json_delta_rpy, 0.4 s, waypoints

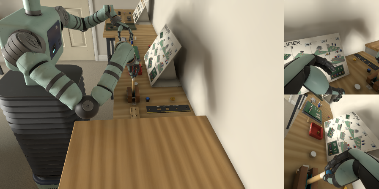R 465 -47 149, 0 0 -100, 57 82 0, 5, tips 12 31 104, 20 49 105, 5 48 105. L 425 225 243, 0 -64 -77, -100 0 0, 44, tips 12 -11 105, 20 -68 106, 5 -68 106. Base. Camera 429 -927 673, 8 80 -59, 100 -7 3

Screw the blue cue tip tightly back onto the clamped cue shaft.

{"right": {"position": {"x": 0.2, "y": 0.9, "z": -0.3}, "rotation": {"roll": 0.0, "pitch": 0.1, "yaw": 12.3}, "grip": 0.11, "thumb": {"thumb_x": -0.1, "thumb_y": -1.7, "thumb_z": 0.3}, "index": {"index_x": 0.1, "index_y": 2.6, "index_z": -0.7}, "middle": {"middle_x": 0.0, "middle_y": 2.4, "middle_z": -0.7}}, "left": {"position": {"x": 0.0, "y": 0.2, "z": -0.1}, "thumb": {"thumb_x": 0.1, "thumb_y": -0.4, "thumb_z": 0.1}, "index": {"index_x": 0.1, "index_y": 0.7, "index_z": 0.1}, "middle": {"middle_x": 0.0, "middle_y": 0.8, "middle_z": 0.1}}, "base": {"forward": 0.2, "left": 0.0, "turn_left": 0.0}}
